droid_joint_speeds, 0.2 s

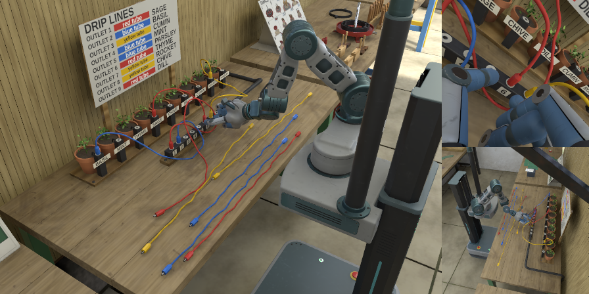R joints 87 -118 41 132 42 -43 143, 555 -82 78, 89 -4 -46, -8 -99 -8, 26, tips 0 -43 158, -17 0 123, 0 2 148, 23 0 94. Torso joints 551. Base. Camera -217 1057 916, 45 -68 -58, -84 -54 -1

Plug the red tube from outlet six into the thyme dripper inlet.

[0.23, -0.37, -0.89, 0.51, -0.20, 0.35, -0.31, 0.84, 0.000, 0.000, 0.000, 0.000, 0.000, 0.000, 0.000, 0.006, 0.000, 0.000, 0.000, 0.000, 0.002, 0.000, 0.000, 0.00]
